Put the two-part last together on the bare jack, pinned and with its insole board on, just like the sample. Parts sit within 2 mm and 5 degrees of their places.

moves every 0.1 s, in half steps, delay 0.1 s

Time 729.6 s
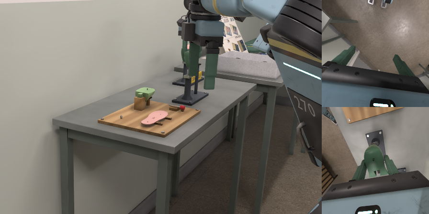C517 R535575673501600501411501545050e599510632 L522552467501600501519501402110e553511397

R491504496501500502500
R489504495
R493506494
R495508495
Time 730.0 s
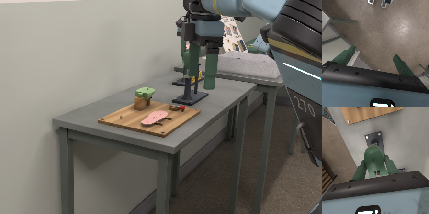C517 R533576673500600501411499545050e598510632 L522552467501600501519501402110e553511397

R499510496
R500510498
R500510500
R500510500
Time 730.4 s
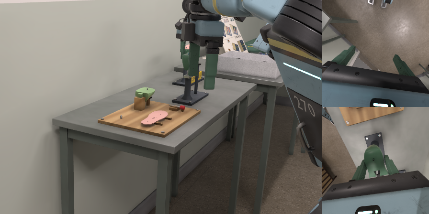C517 R532578672500600501411499545050e598511632 L522552467501600501519501402110e553511397

R498512500
R498510500
R498510500
R498512500
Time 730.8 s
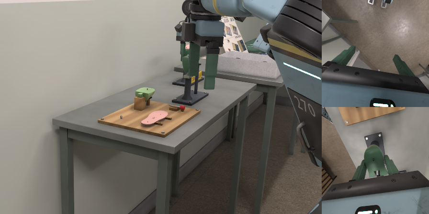C517 R533581672500600501411500545050e598511633 L522552467501600501519501402110e553511397

R498512500
R498510500
R498510500
R498508500
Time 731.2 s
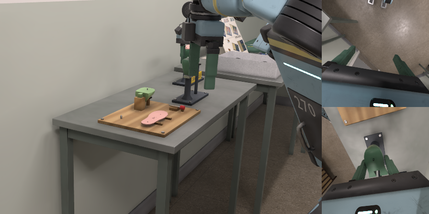C517 R533583672500600501411500545050e597512633 L522552467501600501519501402110e553511397

hold
R498502500
hold
hold
R500500500
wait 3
R500500500500500500520
hold
hold
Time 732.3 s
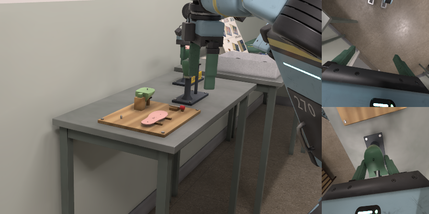C517 R533584672500600501411499545050e598512633 L522552467501600501519501402110e553511397

hold
hold
hold
R497494497
